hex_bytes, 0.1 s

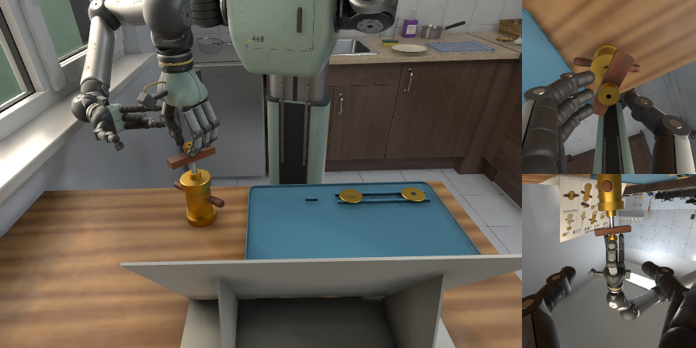R -317 335 714, 76 0 -64, 64 0 76, 80, tips 0 -50 145, 23 102 129, 0 48 147, -23 102 129. L -155 304 590, -1 100 1, -84 -1 54, 35, tips 0 27 145, 23 -25 147, 0 -26 147, -23 -25 146. Base. Camera 505, -2 55 84, 100 3 0

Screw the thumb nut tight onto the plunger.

8008008008008008005DE8008008008008008008008008008008008008088067F780780155AB88800800800800800800800800800800800800800800800
